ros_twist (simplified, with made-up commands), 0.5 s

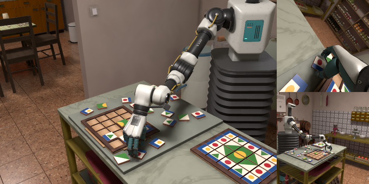R 581 -551 50, 0 0 -100, 93 -38 0, 60, tips 15 9 125, 24 84 125, 7 84 125, -10 40 66, -21 39 59. Base. Camera 1475 -466 751, -89 -8 -45, -7 100 -3

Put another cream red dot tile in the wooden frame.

twist: {linear: {x: 0.000, y: 0.000, z: -0.030}, angular: {x: 0.00, y: 0.00, z: 0.00}}
gripper: {position: 0.060}
thumb: {thumb_x: 0.000, thumb_y: 0.000, thumb_z: 0.000}
index: {index_x: 0.000, index_y: 0.000, index_z: 0.000}
middle: {middle_x: 0.000, middle_y: 0.000, middle_z: 0.000}
ring: {ring_x: 0.000, ring_y: 0.000, ring_z: 0.000}
little: {little_x: 0.000, little_y: 0.000, little_z: 0.000}
cmd_vel: {linear: {x: 0.000, y: 0.000}, angular: {z: 0.000}}
